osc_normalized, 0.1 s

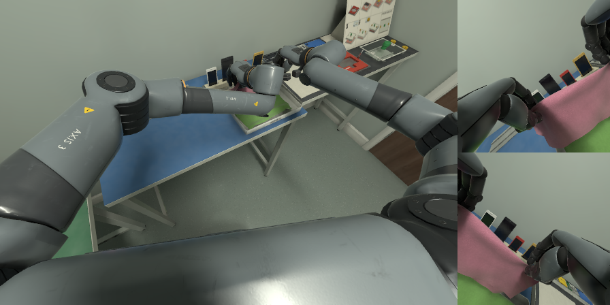R 729 -290 159, 37 15 -92, 86 32 40, 0, tips 21 38 124, 24 54 123, 6 49 119, -13 57 121. L 663 -120 161, 36 14 -92, -86 -33 -39, 0, tips 20 -39 123, 24 -55 123, 6 -49 120, -13 -57 121. Base. Camera 117 -10 592, 50 -7 -86, -13 -99 0

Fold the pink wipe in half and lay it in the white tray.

[0.044, -0.019, -0.028, 0.011, -0.032, 0.002, 1.00, 0.000, 0.000, 0.000, 0.000, 0.000, 0.000, 0.000, 0.000, 0.000, 0.000, 0.000, 0.000, 0.041, -0.020, -0.029, 0.017, -0.045, -0.010, 1.00, 0.000, 0.000, 0.000, 0.000, 0.000, 0.000, 0.000, 0.000, 0.000, 0.000, 0.000, 0.000, 0.000, 0.000, 0.000]
